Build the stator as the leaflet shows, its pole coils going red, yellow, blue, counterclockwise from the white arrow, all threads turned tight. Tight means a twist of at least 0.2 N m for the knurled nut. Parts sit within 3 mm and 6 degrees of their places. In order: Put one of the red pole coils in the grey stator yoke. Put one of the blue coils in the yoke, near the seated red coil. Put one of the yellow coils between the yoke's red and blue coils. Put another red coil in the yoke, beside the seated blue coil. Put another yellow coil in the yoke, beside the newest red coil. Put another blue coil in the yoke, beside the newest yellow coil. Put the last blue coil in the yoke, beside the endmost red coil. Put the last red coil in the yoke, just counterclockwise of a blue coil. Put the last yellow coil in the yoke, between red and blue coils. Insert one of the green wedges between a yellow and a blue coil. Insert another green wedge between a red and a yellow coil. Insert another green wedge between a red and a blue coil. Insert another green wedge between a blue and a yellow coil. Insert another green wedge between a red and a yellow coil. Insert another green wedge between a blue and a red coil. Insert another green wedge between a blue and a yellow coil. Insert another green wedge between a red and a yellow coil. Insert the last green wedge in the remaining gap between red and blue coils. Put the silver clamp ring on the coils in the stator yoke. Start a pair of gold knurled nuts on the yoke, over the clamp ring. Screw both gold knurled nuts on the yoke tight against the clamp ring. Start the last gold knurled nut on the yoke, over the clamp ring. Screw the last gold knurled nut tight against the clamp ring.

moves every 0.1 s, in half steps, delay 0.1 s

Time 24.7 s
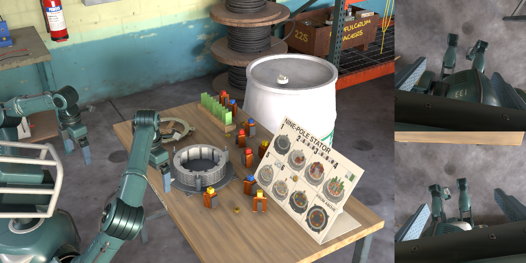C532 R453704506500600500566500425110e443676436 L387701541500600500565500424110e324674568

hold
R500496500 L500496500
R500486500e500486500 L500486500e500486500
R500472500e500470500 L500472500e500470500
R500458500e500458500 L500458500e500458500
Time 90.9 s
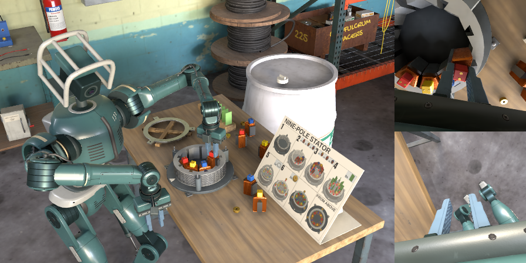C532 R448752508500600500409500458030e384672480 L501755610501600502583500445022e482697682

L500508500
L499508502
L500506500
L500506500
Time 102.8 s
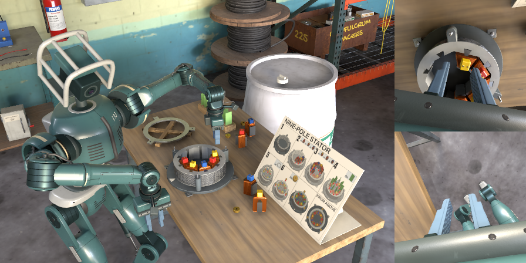C532 R448752508500600500409500458030e384672480 L507745627501600501513500401039e473701693

L575486608500492500500
L575498611503492499500
L575504611503492499500
L577512612501492498500
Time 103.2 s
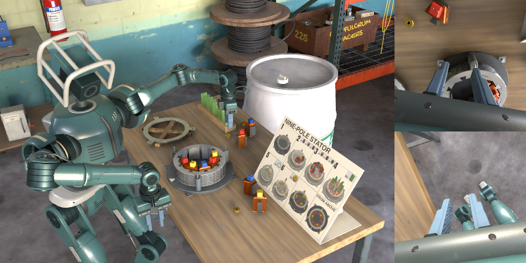C532 R448752508500600500409500458030e384672480 L519741647500600500518500402039e468704698

L577518612501490498500
L576526609501492498500
L574532606503492499500
L565538596504494497500e522488478
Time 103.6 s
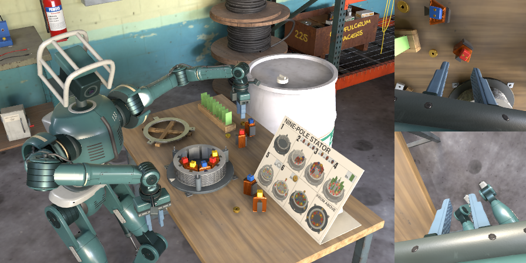C532 R448752508500600500409500458030e384672480 L536744673499600499525499403039e468704698

L555542579504494497500e525486475
L537540553
L522534531
L509522512
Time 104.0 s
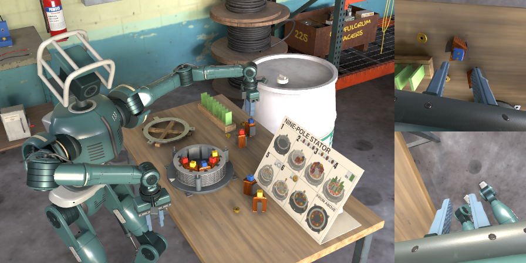C532 R448752508500600500409500458030e384672480 L547752689499600499529500404039e473702694

L504508505
hold
hold
L501510498500498500500
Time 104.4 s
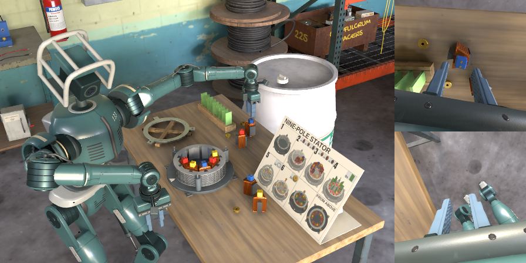C532 R448752508500600500409500458030e384672480 L548755691500600500528500404039e473702693

L501520498
L500536500
L498544499
L498540499
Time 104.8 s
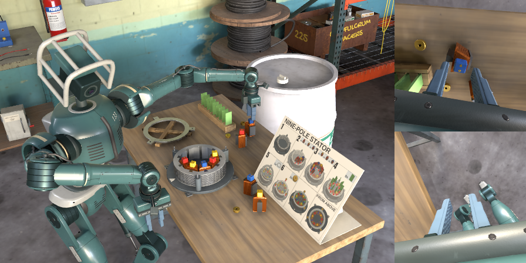C532 R448752508500600500409500458030e384672480 L548760690500600500529500404039e473703693

L500528500
L500514500
hold
hold
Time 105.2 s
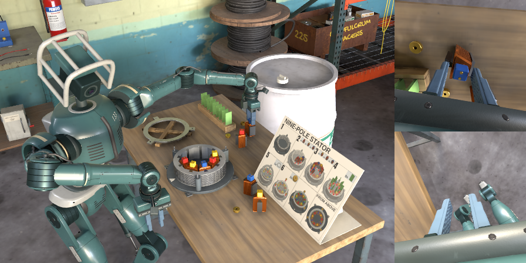C532 R448752508500600500409500458030e384672480 L548765690500600500529500404039e474704693

L500500500500500500461
hold
hold
hold
hold
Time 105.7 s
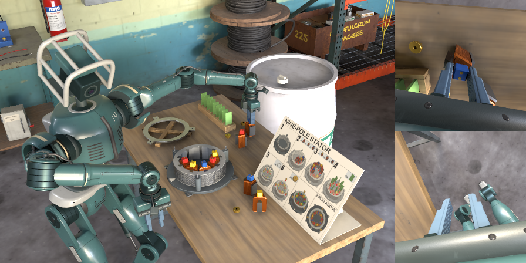C532 R448752508500600500409500458030e384672480 L548765690500600500529500404022e473704693

hold
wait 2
L500480500
L500458500
L500418496498506499500
